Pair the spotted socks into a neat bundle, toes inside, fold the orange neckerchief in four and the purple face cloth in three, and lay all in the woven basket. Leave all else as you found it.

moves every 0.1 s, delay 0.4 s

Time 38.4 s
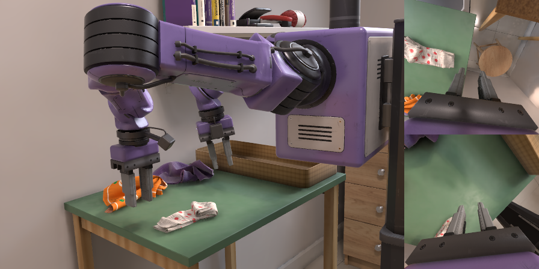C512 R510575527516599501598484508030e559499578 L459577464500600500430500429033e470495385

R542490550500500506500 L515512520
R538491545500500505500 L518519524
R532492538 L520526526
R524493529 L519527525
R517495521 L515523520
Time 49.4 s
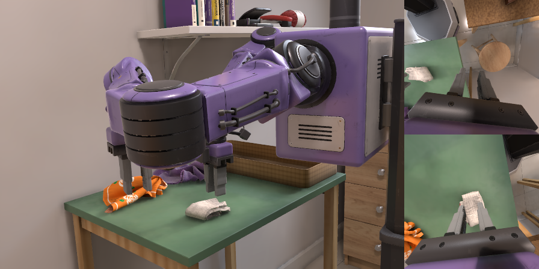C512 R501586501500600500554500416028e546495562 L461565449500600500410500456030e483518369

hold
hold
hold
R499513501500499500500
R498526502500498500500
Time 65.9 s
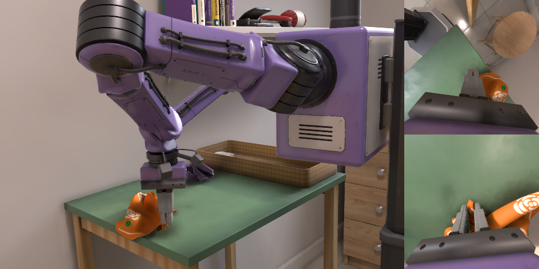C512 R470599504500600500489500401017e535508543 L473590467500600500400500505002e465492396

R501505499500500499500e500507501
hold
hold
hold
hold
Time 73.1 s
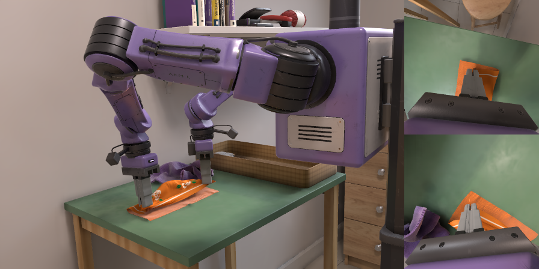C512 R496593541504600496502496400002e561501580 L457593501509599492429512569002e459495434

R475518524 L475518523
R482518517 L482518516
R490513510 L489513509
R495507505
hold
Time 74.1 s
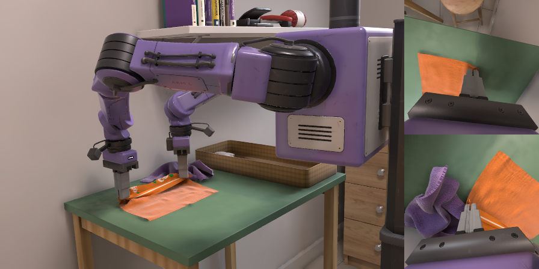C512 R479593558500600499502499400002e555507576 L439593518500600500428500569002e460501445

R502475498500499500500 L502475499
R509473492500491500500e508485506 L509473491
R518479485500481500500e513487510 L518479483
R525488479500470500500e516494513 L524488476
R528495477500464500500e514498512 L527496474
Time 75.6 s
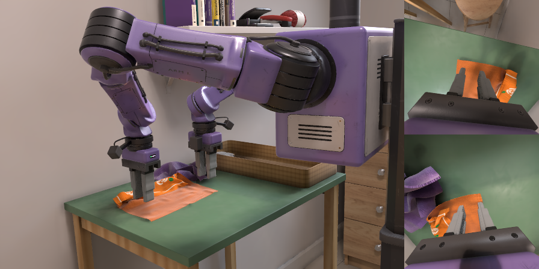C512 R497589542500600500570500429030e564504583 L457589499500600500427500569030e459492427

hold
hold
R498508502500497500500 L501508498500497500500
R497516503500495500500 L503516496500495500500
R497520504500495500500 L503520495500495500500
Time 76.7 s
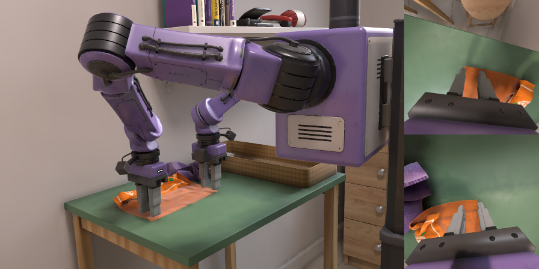C512 R499597541500600500576500435030e564508583 L460597496500600500424500565030e458495427

L500505500
hold
hold
hold
R500505500499500499495e500505500 L500504500499500499496
Re500506500
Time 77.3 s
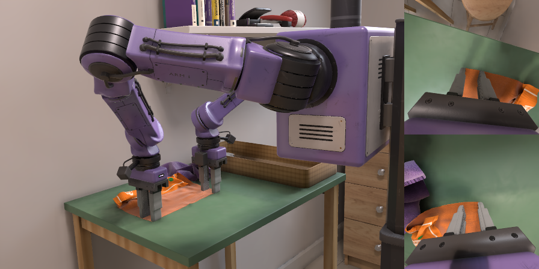C512 R499599541500600500576500435030e563509582 L460599496500600500424500564030e458496428

R499505500500500499492 L499504500499500499495
R500505500
R500505500500500499492 L500504499500500499493
L500504500
R500505501499500499493 L500504500500500500493
R499505501 L499504501
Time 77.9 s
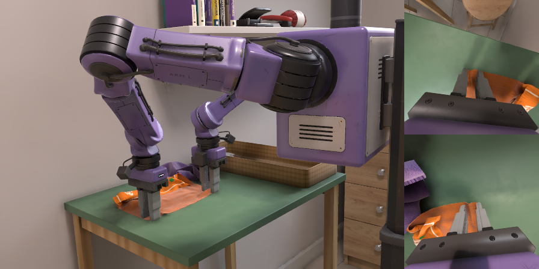C512 R499599541500600500576500435022e563510582 L460599496500600499423501564022e458496428

R499505502500500500497 L498504501499500500497
hold
R499505501500500500497 L498504501500501499497
hold
hold
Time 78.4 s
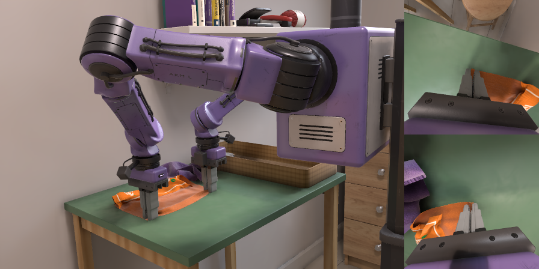C512 R499599541501600500576499435006e563510582 L460599496500600500423500564008e458496428

hold
hold
R501491500 L500491499
R502477498e505487503 L502476498e503488489
R505457496e509476505 L504457497e505480481
R509443493e511469505 L509443494e508474478
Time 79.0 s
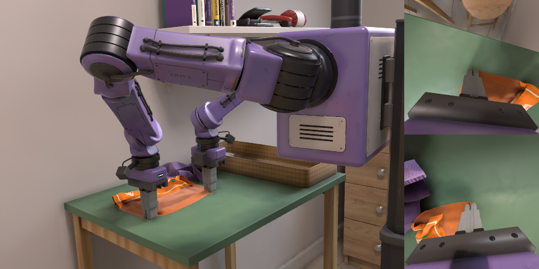C512 R499599542500600500576500435002e563510582 L460599496501600500424501565002e458496428

R513435490500501500500e513463504 L512436492e511470475
R516434487e514461502 L515434490499501500500e513470474
R518435485500502499500e515460500 L517434488499501500500e515472472
R520435483500502499500e516462499 L519435486499502500500
R523435481 L521436485500502500500
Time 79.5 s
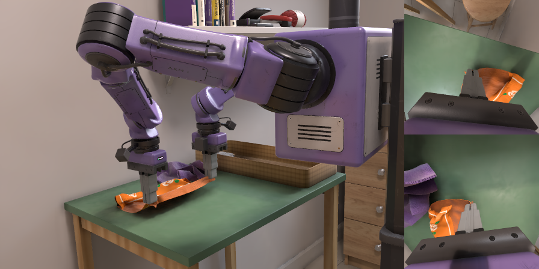C512 R500586540500600500576500435002e566504584 L461586495501600500424500565002e459491423

R524436480500502500500 L523436484500502500500
R525437479500502500500e518461492 L524436484499502500500
R525437479500502499500e519463491 L524437483499502499500
R525439479500502499500e518465489 L523439483499503499500
R525444479500502499500e518468489 L523444483
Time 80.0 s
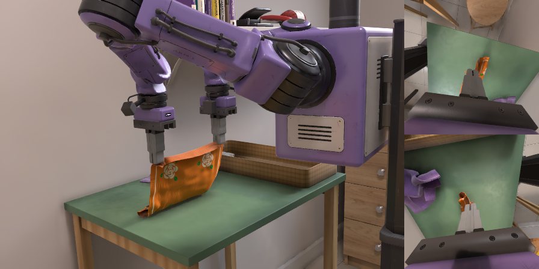C512 R508559534500600500575500433002e572488584 L468559490500600500425500566002e465479411

R526460478e515475490 L525460481
R526480478e510483493 L525480481
R518503485e502495497 L518503486
R506520495e495506502 L506520496
R490530509e490515506 L490530509
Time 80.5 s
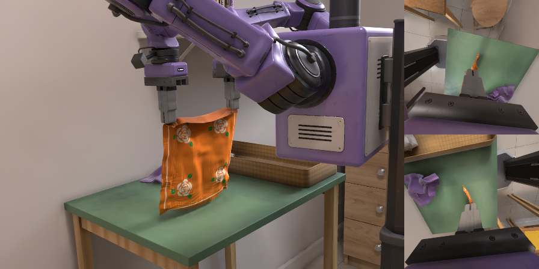C512 R517535525500600500573500431002e580473580 L477535482500600500427500569002e473471400

R478533520e488521508 L478533520
R470534527e487523508 L470534527
R468536529e486526508 L468535529
R467538530e485528507 L466538531
R466541532e484529506 L465541531
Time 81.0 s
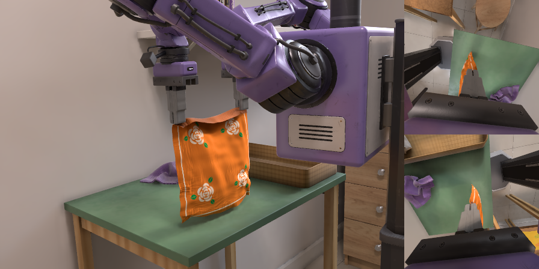C512 R522536521501600500572500431002e581471579 L481536479500600499427501569002e474472396

R464541533e484530505 L463542533
R462541535e483530503 L462541535501501501500
R460537537e483529501 L460537537
R459532538e482527498 L459532538
R459527538e482524496 L459527538
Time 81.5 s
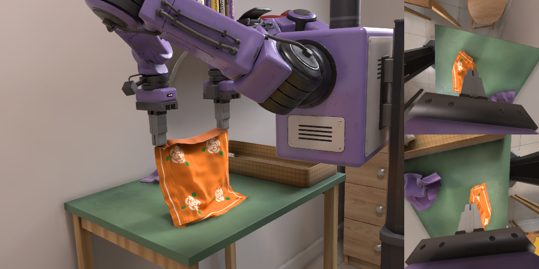C512 R508553534501600499572499431002e575482582 L468553492501600499427502569002e468475410

R461523536e482522494 L461523535
R467518530e485518494 L467518530
R475513523e489514495 L475513523
R484506514 L484507514
L492503507
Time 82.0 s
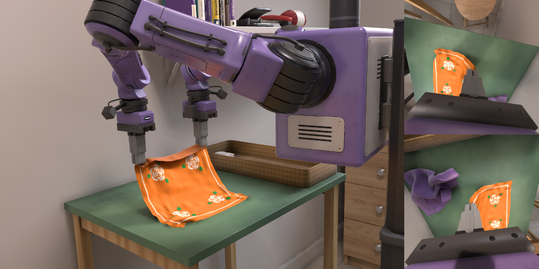C512 R494566548501600499572498431002e568493583 L454566506501600499428502569002e462482428

R497500502
hold
hold
R509503492503501503500 L508503493503500503500
R519506484506501506500 L516506485505500506500
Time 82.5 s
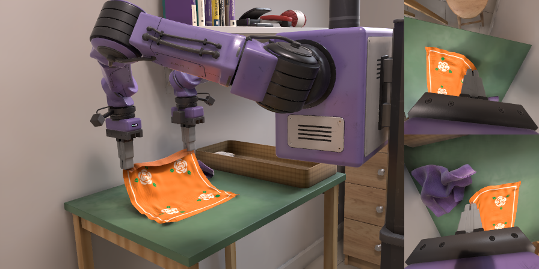C512 R485571557501600500572499431002e563499581 L444571515500600499428501569002e461488438

R528510476508502508500e515491509 L524510476508501508500e499493462
R533512471509501509500e513491507 L529512472509501509500e500495458
R534516470510502510500e509493504 L531516472510502510500e501498458
R533519471511501511500e504493501 L530520473511502511500e502500461
R532523472511502511500e498495497 L529523474511502511500e502504465
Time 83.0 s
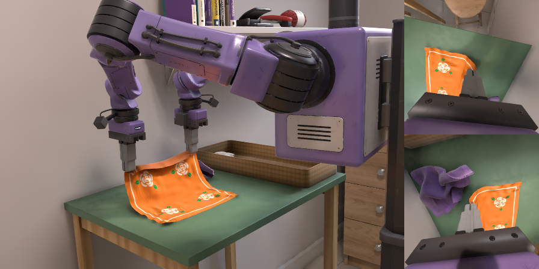C512 R487572554497600504572505431002e564498582 L446573512496600503428495569002e461487435

R531525472511501511500e491497493 L529525475511502511500e500510468
R530528473511501511500e484500489 L528527476511502511500e499515472
R528530474510501512500e479504486 L526529477511502511500
R526532477510502512500e474509482 L524532479511502511500
R524532479510502511500e470513478 L522532481511502511500
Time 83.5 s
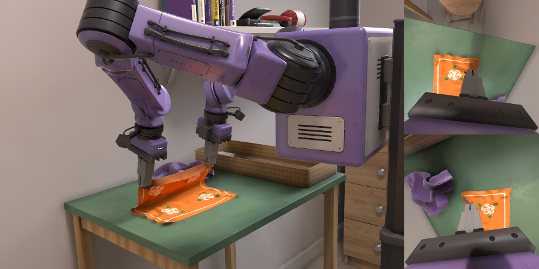C512 R500580542483597519568526431002e568494583 L458580501482597518432475569002e461486419

R520528482509501510500 L519528485510502510500
R516523485507501508500 L515522488508501508500
R510514491 L509513493505501505500
hold
hold
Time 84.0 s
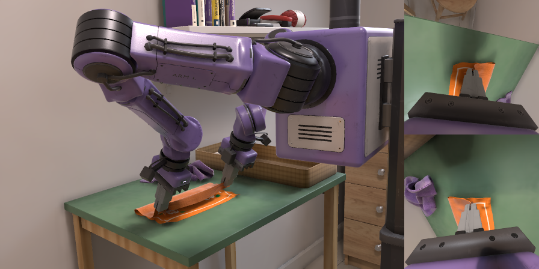C512 R510591533470590533562544435002e559496577 L467591492470590531438457565002e460495409

hold
hold
hold
hold
R500499500500500500528 L500499500501500501528
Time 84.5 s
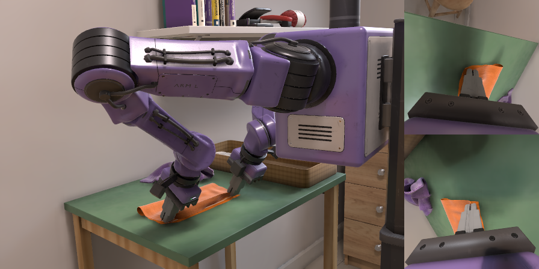C512 R514597529465585539558552438002e552500572 L471597489465585538442448563002e460502406

R502497499 L501497499500500500500
R506489495496500496500 L505489495496500496500
R508484491492501492500 L508484491491501491500
R504476488488507491500e515486512 L509476497488505489500
R499475486486514492500e511488508 L509475504487511488500
R492480486486523495500e503492500 L507479513488519489500
R486486486488530497504e495494494 L504485521490525489504
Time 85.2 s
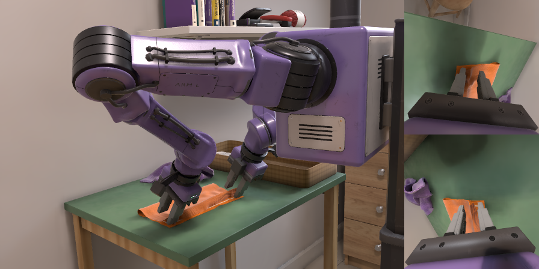C512 R515596528465586538558552437030e553499572 L471596488465586538442449563030e460501405

R482491486489534499500e490497489 L501490526491530489500
R481494487490535500513e489498489 L501493529491532489509e496493530
R484496489490534500500e492499491 L502495529491534489500e494501531
R487498491490532500509e494500493 L503497527491536489510e493509531
R489498493491531500500e496501495 L503498525491537488500e492514531
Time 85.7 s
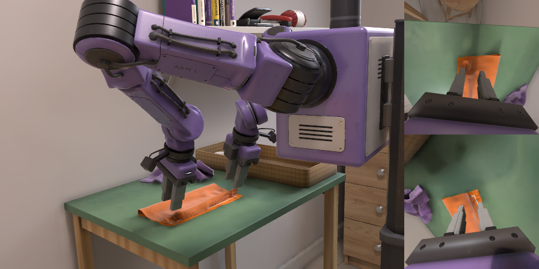C512 R514587523480594528546534418030e556494574 L474587490484595526448469580034e462489408

R489499493491531500510e496501496 L503499524491537488509
R489500492491531500500e496502496 L503500524491536488500
R489500492491531500509e497502497 L502500525491536488509
R489501493492531501500e497502497 L502500524491536488500
R489501493492531501509e498504499 L501500523491537488509
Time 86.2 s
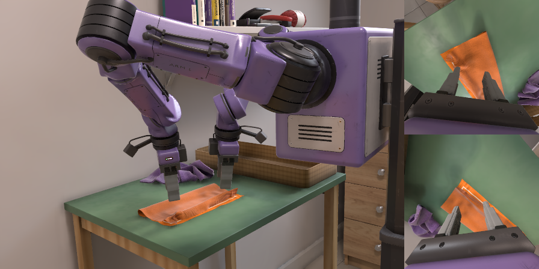C512 R507586519492597521502521402052e552494570 L475586501508599514488487598053e460489421

R489502492491530500500 L501501521491537488500
R488503491491530500500 L501502522491535489500
R483508488492526500500 L500507528493529491500
R477513485494521500500 L500512535495521493500
R476515485496515500500e486515485 L500515535496514496500
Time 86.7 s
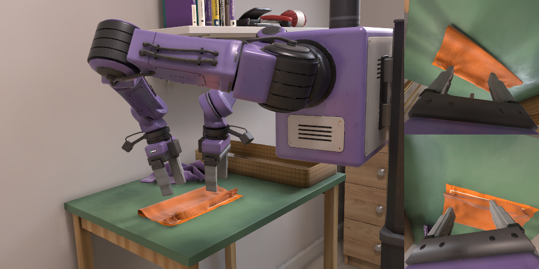C512 R503586516498599511460510409080e551495569 L475586510526596491538499593080e460497440

R479514487497511501500e487516486 L500514529498510497500
R486510491498507501500 L500509518499506499500
hold
hold
hold
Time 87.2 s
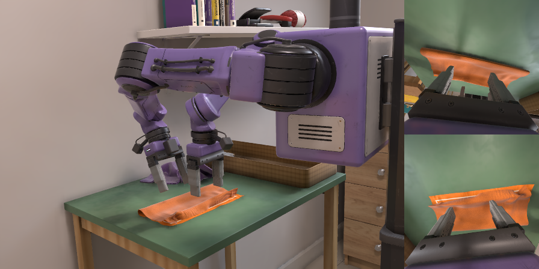C512 R496589512501600502432502427080e547498566 L476588521530591471569500573080e467506462

R500500500
hold
L500500500
R501499501500498500492
R505495504500488500500
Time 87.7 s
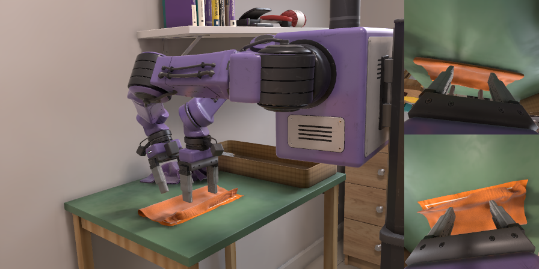C512 R492592509500600500426500432080e545501563 L476591527529590467574500568080e471510467

R510490509500476500492e510498514
R516488513500467500500e515501521
R520489517500463500492
R520493516500462500500
R518496515500462500492e516505519
R516499513500462499500e515507517
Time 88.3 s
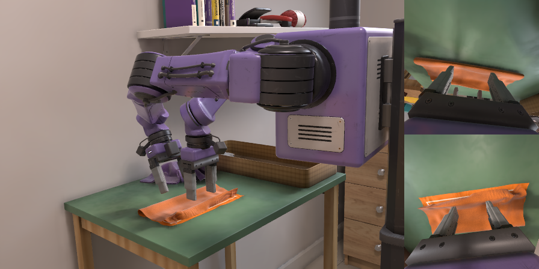C512 R493591511500600500434500425065e546500565 L476591527529590468574500568080e471510467

R516500513500461499492e516510518 L500500500
R516501514500461500500e517510518
R518502515501461500492e517510517
R518503515501462500500e518510517
R518503515501462500494e518510515
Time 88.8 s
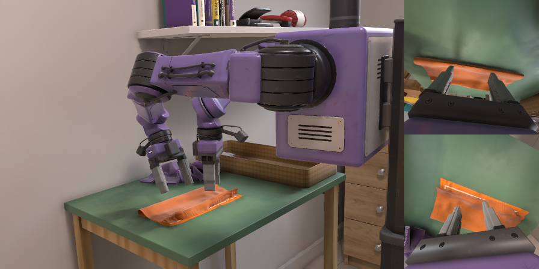C512 R500588517500600499481499402049e554502574 L476591527529590468574500568080e471510467

R517504514500462500500e519511515
R517506514500463499500
R514511511500471499500
R510517508500481500500
R506521504
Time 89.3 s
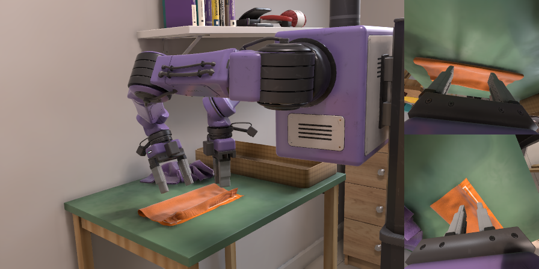C512 R507588522500600500530500405027e561506581 L476591527529590468574501568080e471510468

R503521502500496500492
R500515500e500511500
R499509499500500500492
hold
R499501499500500500495
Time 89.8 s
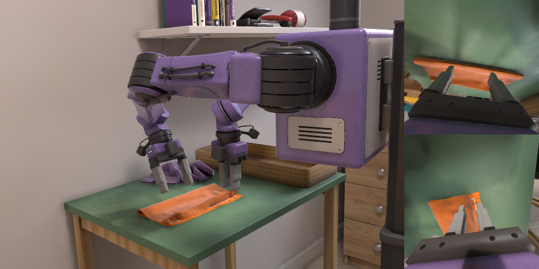C512 R513593526500600500567500426027e567510584 L476591527529590468574501568080e471510467

hold
R500500500500500500497
R500500500
hold
hold
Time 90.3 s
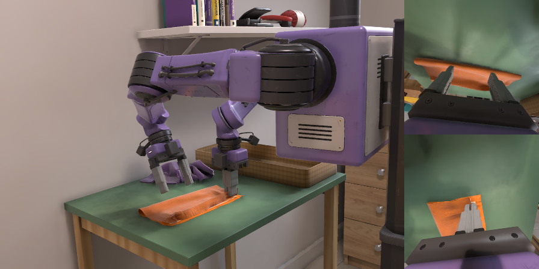C512 R513597526500600500568499427002e566513584 L476591527529590468574501568080e471510468

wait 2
R505496497495500494500
R510493493490500489500
R513494491486500486500
R513499490486500487500
R508506495490500491500e502513500
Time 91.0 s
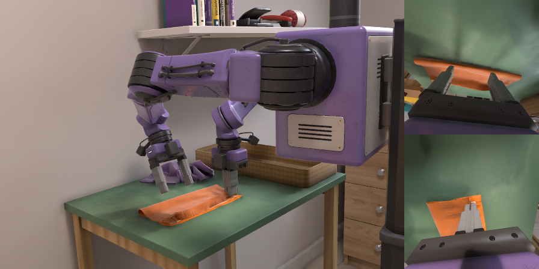C512 R513597526501600499568499427002e566513584 L476591527529590468574501568080e471510468

R502510500494500495524e502513500
R498508502
R497501503500500500500
R497489503502500502500
R494478504504502504500
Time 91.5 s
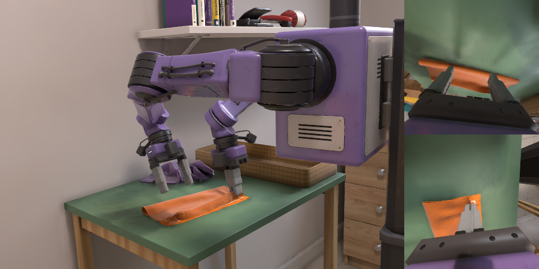C512 R517597523516597483566477429002e567515585 L476591527529590468574501568080e471510468

R491471501506509504500e498479500
R488471497506517503500e495479497
R485478491506527502500e490479493
R482484487506535501509e486481490
R482491485505539500500
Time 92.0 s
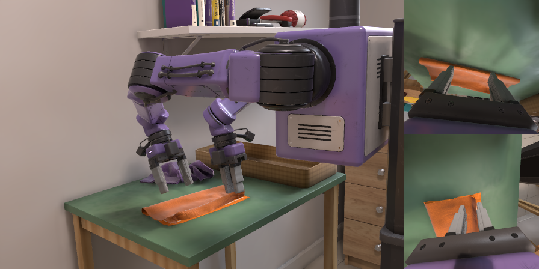C512 R515594525514598484566479428026e568514585 L476591527529590468574501568080e471510468

R482494486505541500515
R484497488505542500500e484484486
R486498489505542500513e485485486
R487499489505542500500e485485485
R487500489505542500513e484482482
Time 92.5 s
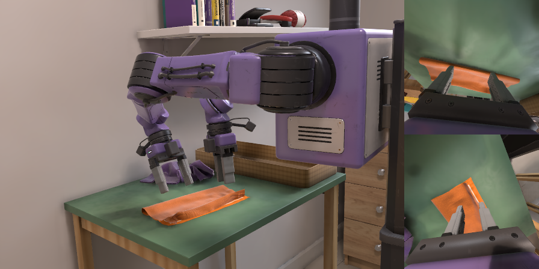C512 R509586521507599488530487406047e564506582 L476591527529590468574500568080e471510467

R488501490505542500500e484484481
R487502489505541500505e484486480
R483506486505538501500
R479512483504533501500
R478515482503525501500
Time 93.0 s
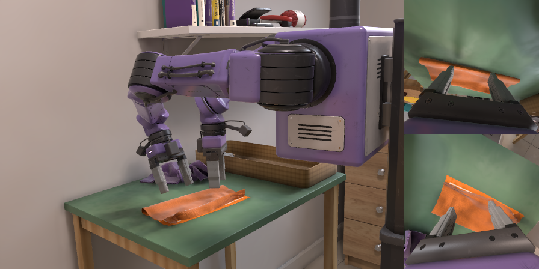C512 R503586516502600493472494404075e557500576 L476591527529590468574501568080e471510468

R480516483502518500500
R487512489501510500500
R493506494
hold
hold
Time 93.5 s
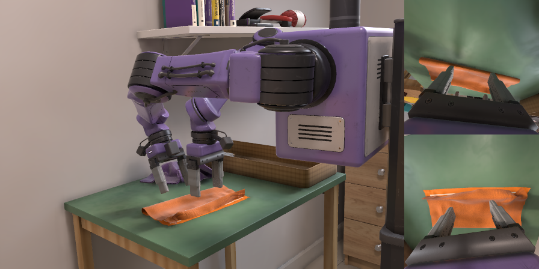C512 R495589510500600499431499427080e548496566 L476591527529590468574501568080e471510468

hold
hold
R503506497500502500500e499505500 L507505495500502500500
R506511494500505500500 L513510491500504500500
R507515493500506500500 L517513488500506500500
R507514493500506500500 L517513489500506500500
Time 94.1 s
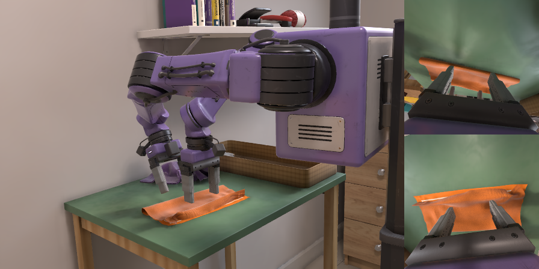C512 R493592508500600500427500432080e544497561 L476591527529590468574501568080e471510467

R505513495 L514512491
R503512496 L509511493
R502511498 L506510495
R501511499 L504509496
L503507497
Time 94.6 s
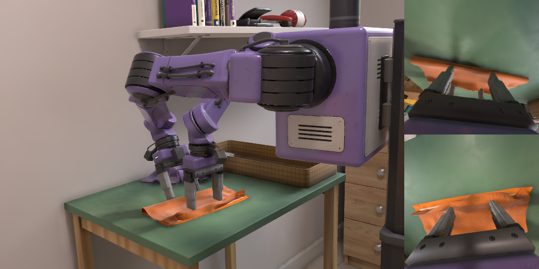C512 R494596506500600500423500436080e543499560 L480595524527590466577501564080e470510466

R500506500
hold
hold
hold
hold
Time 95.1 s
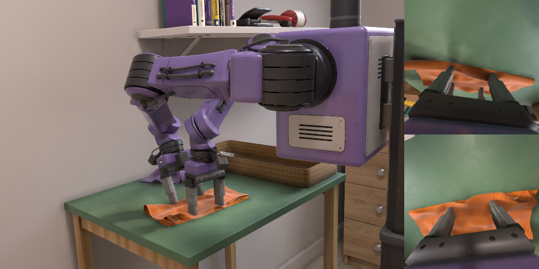C512 R495599506500600500422500437080e542500559 L483598522527590466578500563080e469511465

R500504500500500500500 L500504499
R500503500501500499492 L500503499499500499492
hold
R500503500500500500492 L500503498499500499492
R500504500500500500500
R501504501500500500492 L500504499500500500500
R500503500 L500504499500500500492
R500503500501500500492
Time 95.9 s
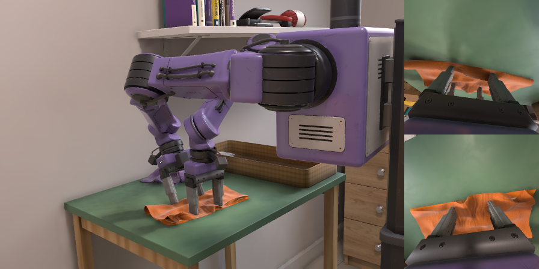C512 R495599505501600500422501437072e542500559 L483598521527590466578500563080e469511465

R500504500 L500504499500500500492
R500504501500500499492 L500504500500500500492
L500504499500500500492
R500503500500500499492 L500504499499500499492
L500504499499500499492
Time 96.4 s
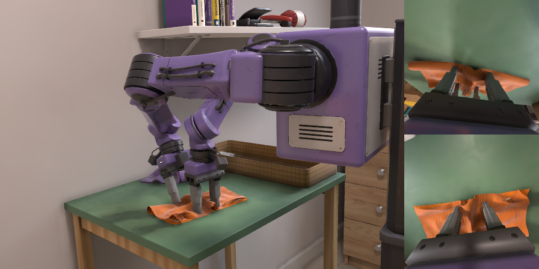C512 R495599505500600500422500438049e542500559 L483598521527590466578500562064e469511465

R500504501501500500492 L500504500499500499492
L500505500500500500492
R500504500500500500492 L500505499500500500492
R499504500 L499504498500500500492
R498504499500500500492 L498504498500500500492
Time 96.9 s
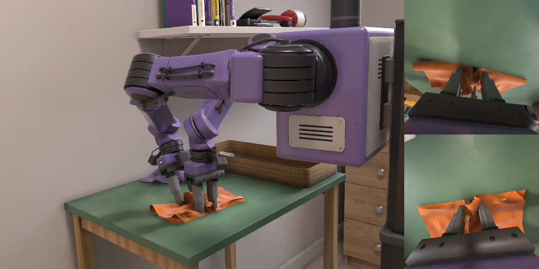C512 R495599505501600500422501438034e542500559 L483598521527590466578500562044e469511465

L498504498500500500492
R499504499500500500495 L499504499500500500492
L499504499500500499492
R500504500500500500496 L499504499500500499492
L499504499499500499494
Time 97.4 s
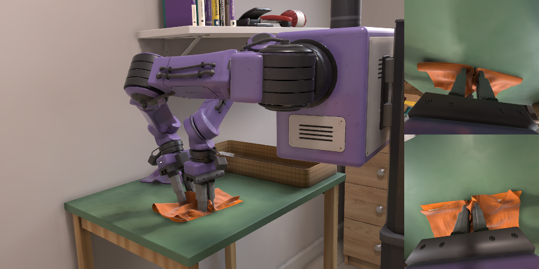C512 R495599505501600500422501438012e542500558 L483598521527590466578500562026e469511465

R500504500500500500496
L499504499499500500497
hold
L499504500500500500497
hold
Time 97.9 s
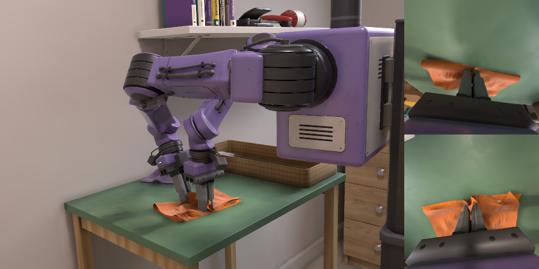C512 R495599505500600500422501438009e542500558 L483598521527590466578500563009e468511464

hold
hold
hold
hold
hold
Le497515494
